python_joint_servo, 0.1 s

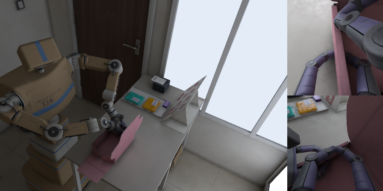R joints 71 -9 -62 48 -43 -19 148, 556 148 92, 41 67 -62, 86 -52 0, 0, tips 0 -4 144, 0 5 146. L joints 98 23 -125 103 -36 -43 -115, 530 162 15, 69 -12 -72, -11 -99 6, 5, tips 0 14 144, 0 -7 145. Torso joints 419. Base. Camera 1019 -741 1297, -29 69 -66, 88 47 10
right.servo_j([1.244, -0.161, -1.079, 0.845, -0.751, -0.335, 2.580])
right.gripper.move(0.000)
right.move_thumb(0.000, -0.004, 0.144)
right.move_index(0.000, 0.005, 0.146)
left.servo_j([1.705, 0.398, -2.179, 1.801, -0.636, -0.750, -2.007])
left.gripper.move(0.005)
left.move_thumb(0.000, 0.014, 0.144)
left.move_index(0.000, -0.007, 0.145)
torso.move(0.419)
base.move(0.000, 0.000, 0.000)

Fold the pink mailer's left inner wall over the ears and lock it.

right.servo_j([1.253, -0.173, -1.080, 0.814, -0.760, -0.318, 2.571])
right.move_thumb(0.000, 0.024, 0.125)
right.move_index(0.000, -0.038, 0.112)
left.servo_j([1.677, 0.380, -2.196, 1.789, -0.629, -0.771, -2.014])
left.gripper.move(0.000)
left.move_thumb(0.000, 0.012, 0.144)
left.move_index(0.000, 0.000, 0.143)
torso.move(0.418)
